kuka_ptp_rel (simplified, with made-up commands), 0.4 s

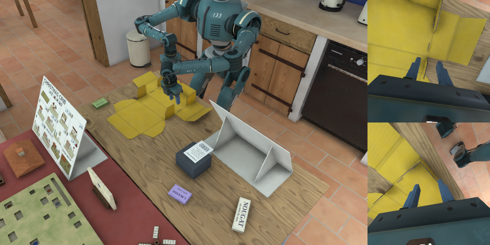R joints 75 23 -82 111 77 -96 21, 374 -35 907, 0 0 -100, -90 43 0, 45. L joints 89 27 -98 72 100 -90 46, 515 156 903, -21 -1 -98, -3 100 0, 40. Torso joints 384. Base. Camera 1251 1005 1816, -50 -53 -69, -73 68 0

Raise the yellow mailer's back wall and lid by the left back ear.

R: PTP_REL {A1 -1.68, A2 -3.06, A3 -3.95, A4 -0.28, A5 -3.11, A6 2.81, A7 -19.74}
L: PTP_REL {A1 -2.71, A2 -9.46, A3 0.56, A4 -21.26, A5 1.15, A6 -4.35, A7 -11.63}
L: GRIP(34.6)
